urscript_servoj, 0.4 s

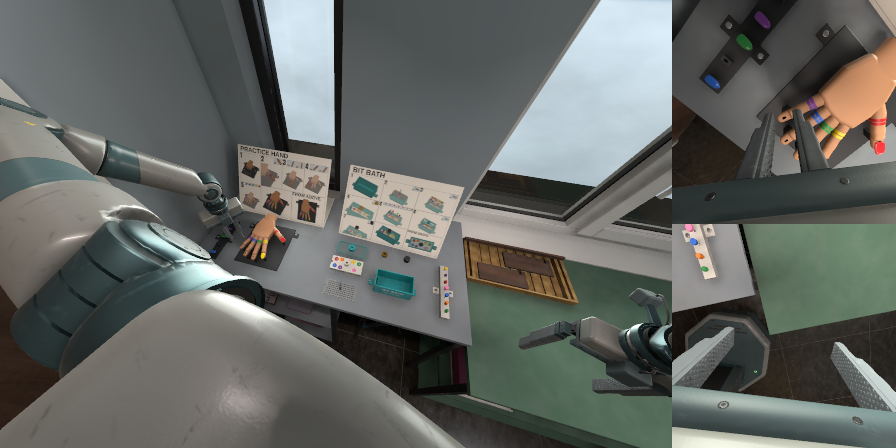R joints 61 64 -74 130 -107 90 -116, 445 -320 244, 1 0 -100, 0 -100 0, 128. L joints 18 94 -68 104 80 -40 87, 297 643 97, 0 -1 -100, 95 -30 0, 24. Torso joints 898. Base. Head 35 52. Camera 115 45 816, 50 35 -79, 58 -82 0
servoj([1.0590, 1.1126, -1.2939, 2.2605, -1.8690, 1.5628, -2.0240]) # right
rq_move(0) # right
servoj([0.3103, 1.6443, -1.1906, 1.8101, 1.4019, -0.7037, 1.5237]) # left
rq_move(208) # left
set_torso([0.898])
set_base([0.000, 0.000, 0.0000])
set_head([0.6137, 0.9085])

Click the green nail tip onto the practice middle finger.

servoj([1.0600, 1.1115, -1.2938, 2.2597, -1.8684, 1.5645, -2.0238]) # right
servoj([0.3767, 1.5953, -1.2889, 1.4555, 1.7513, -0.6757, 1.6850]) # left
set_base([0.000, 0.000, 0.0003])
